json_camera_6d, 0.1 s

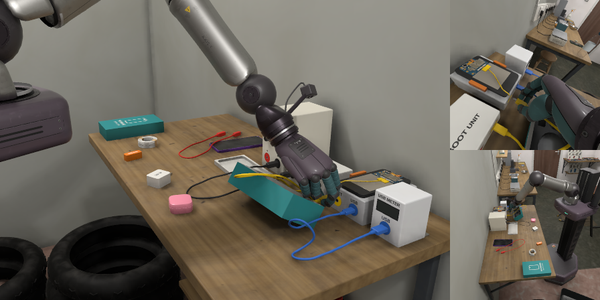R 191 90 812, 29 81 50, 53 30 -79, 7, tips 16 35 124, 24 57 125, 7 55 124, -10 43 56, -22 42 51. Base. Camera 408, 0 -94 -35
{"arm": {"position": [0.191, 0.090, 0.812], "rotation": [0.797, -0.499, 0.339, 0.527, 0.301, -0.795], "gripper": 0.007, "thumb": [0.016, 0.035, 0.124], "index": [0.024, 0.057, 0.125], "middle": [0.007, 0.055, 0.124], "ring": [-0.010, 0.043, 0.056], "little": [-0.022, 0.042, 0.051]}, "base": [0.000, 0.000, 0.000]}

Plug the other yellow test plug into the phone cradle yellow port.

{"arm": {"position": [0.195, 0.098, 0.816], "rotation": [0.776, -0.518, 0.360, 0.557, 0.295, -0.777], "gripper": 0.000, "thumb": [0.017, 0.056, 0.115], "index": [0.022, 0.046, 0.121], "middle": [0.006, 0.046, 0.120], "ring": [-0.010, 0.043, 0.055], "little": [-0.021, 0.042, 0.051]}, "base": [0.000, 0.000, 0.000]}
